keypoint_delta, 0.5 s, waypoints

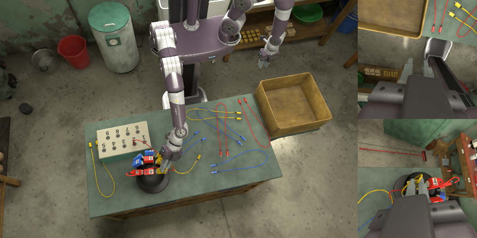R -65 1198 274, -36 68 -64, -79 -58 -17, 10. L 492 1193 879, 0 100 0, -98 0 -20, 26. Base. Camera 1446, 1 91 41, 100 -1 0

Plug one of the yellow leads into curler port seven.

R497509489478506522494518526 L499500499499499501499499501 B500500500
